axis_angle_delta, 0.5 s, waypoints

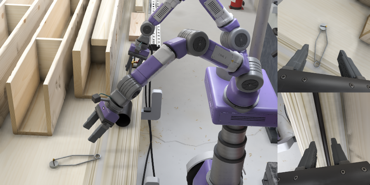R 520 -134 50, 31 17 -94, 95 -4 31, 36. L 649 478 122, 61 22 -76, 35 -94 1, 72. Camera 469 1730 1085, 1 -85 -53, -100 -3 3

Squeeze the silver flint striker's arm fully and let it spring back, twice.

right position: -4.7 -1.5 7.6; rotation: -0.18 -0.05 0.98 0.6
left position: 0.0 0.0 0.0; rotation: -0.33 -0.76 -0.56 0.1
